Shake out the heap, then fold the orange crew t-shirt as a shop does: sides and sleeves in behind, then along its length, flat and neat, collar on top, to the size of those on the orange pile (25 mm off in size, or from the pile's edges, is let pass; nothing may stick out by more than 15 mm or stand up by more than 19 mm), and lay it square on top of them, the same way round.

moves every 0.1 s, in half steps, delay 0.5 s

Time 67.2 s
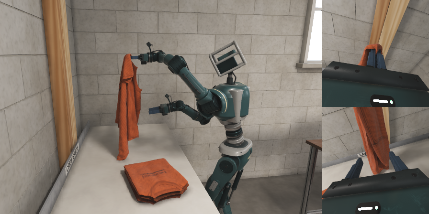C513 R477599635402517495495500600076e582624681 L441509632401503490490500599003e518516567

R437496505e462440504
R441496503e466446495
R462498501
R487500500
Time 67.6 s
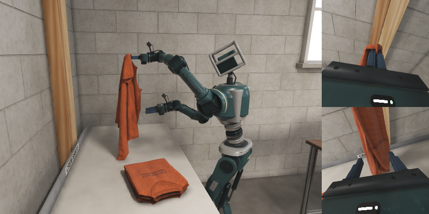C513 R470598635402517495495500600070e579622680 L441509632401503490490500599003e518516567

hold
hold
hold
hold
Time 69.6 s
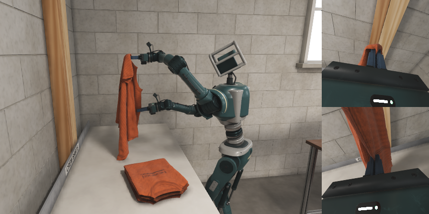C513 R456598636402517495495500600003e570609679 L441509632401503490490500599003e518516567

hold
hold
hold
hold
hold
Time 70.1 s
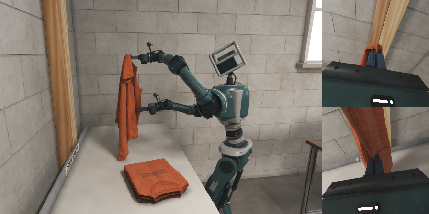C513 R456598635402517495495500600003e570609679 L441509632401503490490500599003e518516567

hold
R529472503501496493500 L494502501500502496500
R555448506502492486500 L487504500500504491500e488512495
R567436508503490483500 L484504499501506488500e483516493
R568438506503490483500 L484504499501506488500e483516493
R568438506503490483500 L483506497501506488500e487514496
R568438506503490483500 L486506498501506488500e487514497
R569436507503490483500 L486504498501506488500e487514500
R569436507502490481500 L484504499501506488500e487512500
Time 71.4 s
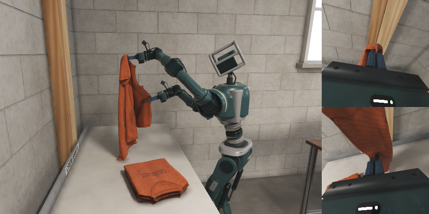C513 R476580638407534486485499599003e570601693 L436511632401516496496500600003e514520565

R533426499504492487500e491416509 L490508498500502491500
R532426502503492487500e497408517 L491508500500504491500
R532426502503492487500e506404517 L491508500499504489500
R533428499503490487500e508410507 L491506500499504489500e496500506
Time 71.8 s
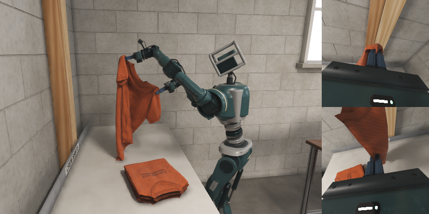C513 R491567639413545481478500598003e569592697 L433512631403525500500500600003e512522565

R532426502503490489500e513410507 L488506499500502491500
R532426502505492488500e517412503 L489508497500502491500
R532428502504492487500e521414496 L490510498500504491500
R534426501503492487500e525414492 L490508498500504491500
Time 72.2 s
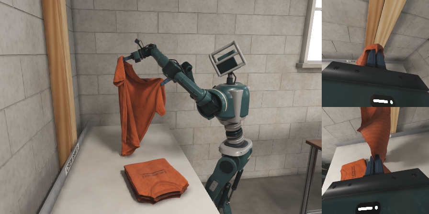C513 R498552640419555478473499596003e567576699 L430514631405532502502500600003e511523566

R534428501503492489500e525420487 L490506498499502489500
R531434500503492489500e528426484 L491508500499502489500
R518456500e521450489 L494504501
R507484501
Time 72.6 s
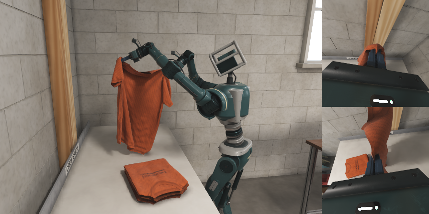C513 R505536640426563475467499594003e570556700 L428516631408539504504500600003e511523568

hold
hold
hold
hold
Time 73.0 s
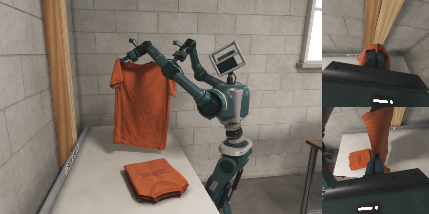C513 R512522640434570473462500592003e575539698 L426517631412546506507500600003e510524570

hold
hold
hold
hold
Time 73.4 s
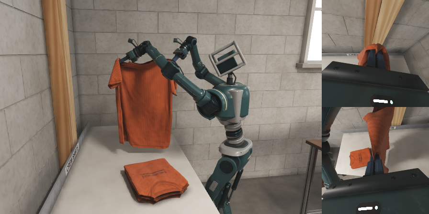C513 R513520640435570472461500592003e577537697 L426518631412547506507500600003e510524570

hold
hold
hold
hold
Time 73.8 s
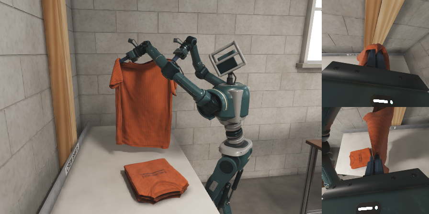C513 R513520640434570473461500592003e577537697 L426518631412547506507500600003e510524570

hold
hold
hold
hold
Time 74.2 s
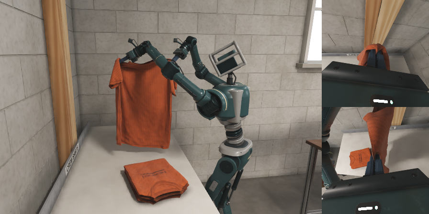C513 R513520640434570473461500592003e577537697 L426518631412547506507500600003e510524570

hold
hold
hold
hold
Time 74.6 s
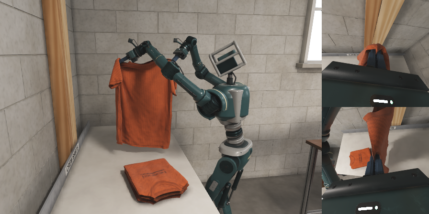C513 R513520640434570473461500592003e577537697 L426518631412547506507500600003e510524570

hold
hold
hold
hold
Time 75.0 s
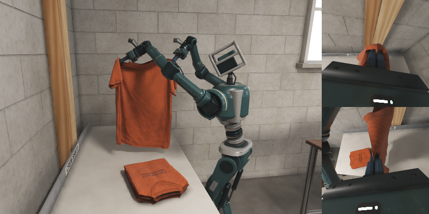C513 R513520640434570473461500592003e577537697 L426518631412547506507500600003e510524570

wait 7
R504548460 L503550458
R510588427 L507590427
R502532468 L499536467
R494444541 L494446541
R502462539 L504462538
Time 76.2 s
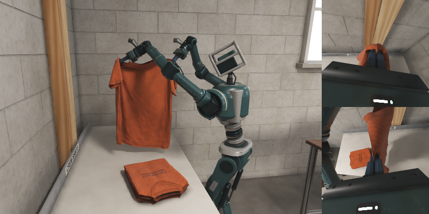C513 R513520640434570473461500592003e577537697 L426518631412547506507500600003e510524570

R512548471 L512548471
R501540457 L498542456
R489456519 L487460518
R495422570 L496424567
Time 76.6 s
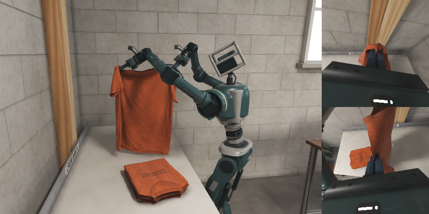C513 R513530631434570473461499592003e574543697 L426528621412547506507500600003e509528558

R504454556 L509454556
hold
hold
R499500494502500499500
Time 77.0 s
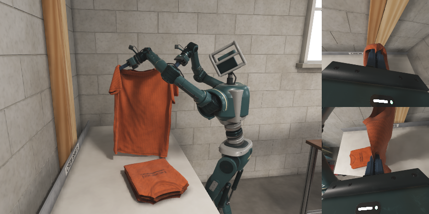C513 R514530631434570473461500592003e573543697 L426528622412547506507500600003e509528558

hold
hold
L501498502
L499498503
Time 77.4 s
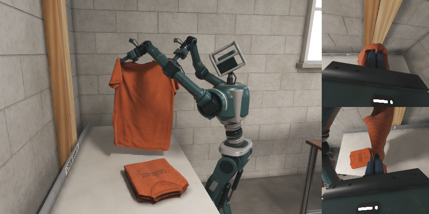C513 R513519641434570472461501592003e576538697 L426518632412547505507501600003e511523571

L501498506
R501500502
hold
hold
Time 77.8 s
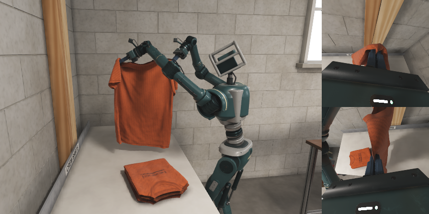C513 R513519641435571473461500592003e576537697 L426518631412547506507501600003e511523570

hold
hold
hold
hold
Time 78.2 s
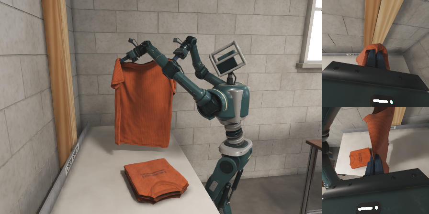C513 R513519640435571473461500592003e576537697 L426517632412547506507500600003e511523571

hold
B499501500
B494507500
B486515500
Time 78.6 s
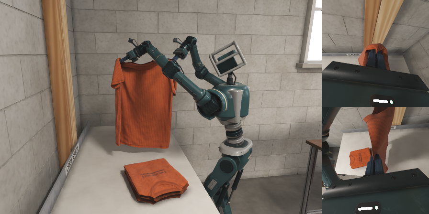C513 R513520640435571473461500592003e576537697 L426517632412547506507500600003e511523571

B479521500
B477523500
B482519499
B490510499
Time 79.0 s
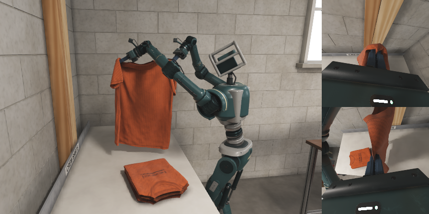C513 R513520640435571473461500592003e576537697 L426517632412547506507500600003e511523571

hold
hold
L502500504500500500500
hold
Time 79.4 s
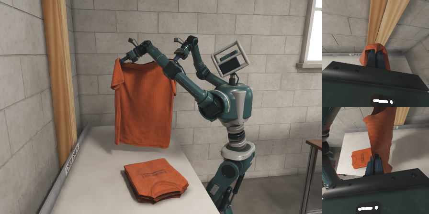C513 R514519629435571473461500592003e578537686 L428517620412547506507500600003e512523560

hold
L500498500
hold
hold
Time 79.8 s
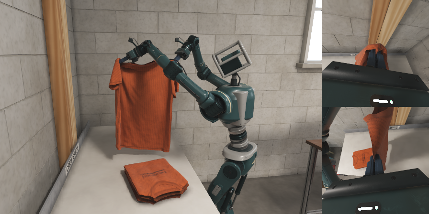C513 R515520626435571473462500592003e578537683 L428517618412547506507500600003e513523557

hold
hold
R502514490501502497500 L501516488499502498500
R502530479502504495500e498500496 L502534477500502496500
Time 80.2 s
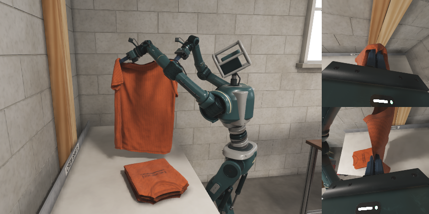C513 R515520626435571473461500592003e578537683 L428517618412547506507500600003e513523557

R502538472503504492500e502496499 L499542467501502493500
R502536472503504492500e500496496 L500542469499504494500
R503534476504504494500e495502491 L502540472499504494500
R504536478504502494500e497500495 L502540477499504494500
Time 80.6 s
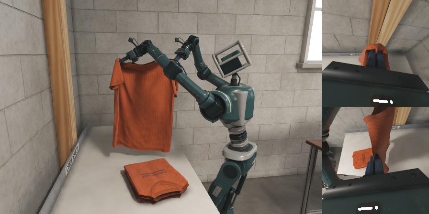C513 R515520626435571473461500592003e578537683 L428517618412547506507500600003e513523557

R501540497503502492500e505500511 L498542496499504494500
R498542521502504490500e506508524 L495544521499504494500
R497544538502504490500 L494546537499504494500
R497544538502502490500 L494544537500504496500
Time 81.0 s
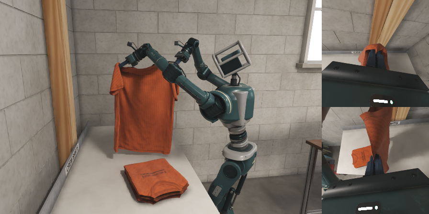C513 R515527621437574476465500594003e578537682 L428525612414550508509500600003e511526549

R497544533504502491500 L494544532500506496500
R496544531504502491500 L494542532500506496500
R495544534503504492500 L493542535500506496500
R496544536503504492500 L493544535498504496500
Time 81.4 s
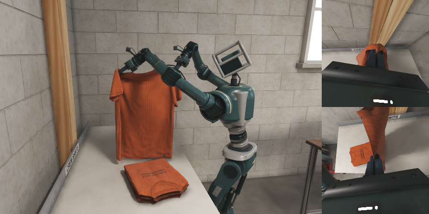C513 R515535620441578480467500594003e578538684 L428534611417554510512500599003e510530545

R498544535504502491500 L495544534498504496500
R497542533503502489500 L494544532500506496500
R497544533502504490500 L495544534500506496500
R496542531503504492500 L496540531500504496500
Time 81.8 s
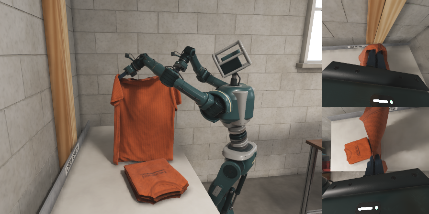C513 R514545628446582482469500595003e578543689 L427544618419557513516500599003e507531549

R498526521 L498524521
L499508507500502500500
hold
L501498497
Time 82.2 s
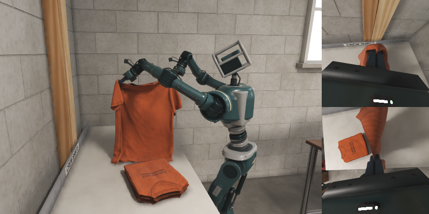C513 R514554635452586485471500596003e578549693 L426553626421560515519500598003e505534554

hold
hold
L499500498
R500498500 L497500495
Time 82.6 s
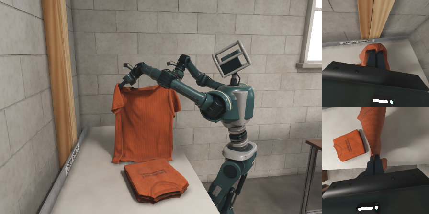C513 R513560640455588487472500596003e579552696 L425559630423562516521500598003e504535557

L496500493
L498500496
hold
hold
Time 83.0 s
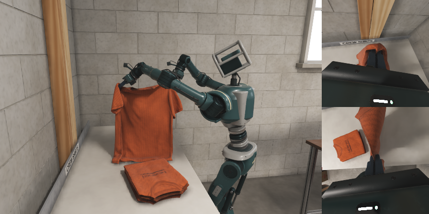C513 R513560640454588487472500596003e579552696 L425559630423561517521500598003e504535557

hold
hold
hold
hold
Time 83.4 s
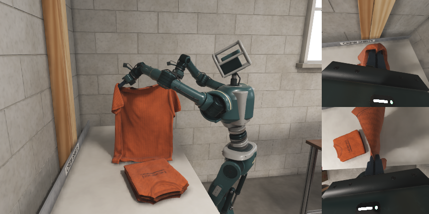C513 R513559640454588487472500596003e579552696 L424559629423561517521500598003e504535556

hold
hold
hold
hold
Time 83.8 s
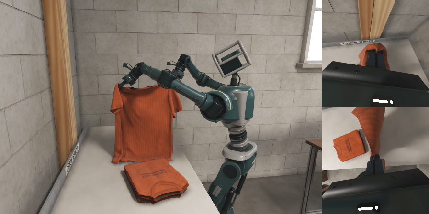C513 R513559640454588487472500596003e579552696 L424559629423561517521500598003e504535556

hold
hold
hold
hold
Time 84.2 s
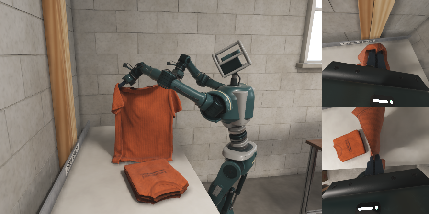C513 R513559640454588487472500596003e579552696 L424559629423561517521500598003e504535556

hold
hold
hold
hold
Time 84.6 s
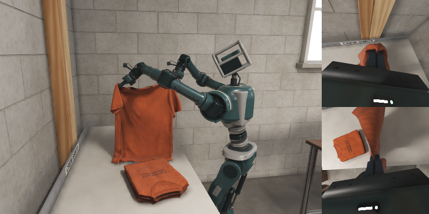C513 R513559640454588487472500596003e579552696 L424559629423561517521500598003e504535556

hold
hold
hold
hold
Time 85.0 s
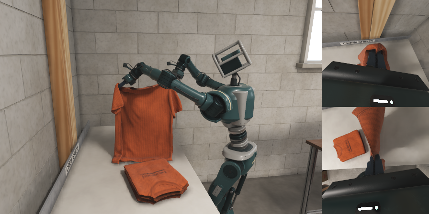C513 R513559640454588487472500596003e579552696 L424559629423561517521500598003e504535556

hold
hold
hold
hold
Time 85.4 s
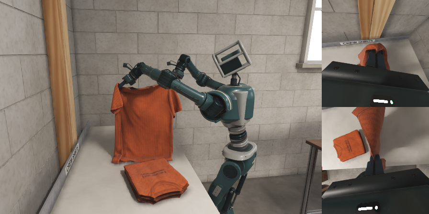C513 R513559640454588487472500596003e579552696 L424559629423561517521500598003e504535556

hold
hold
hold
hold
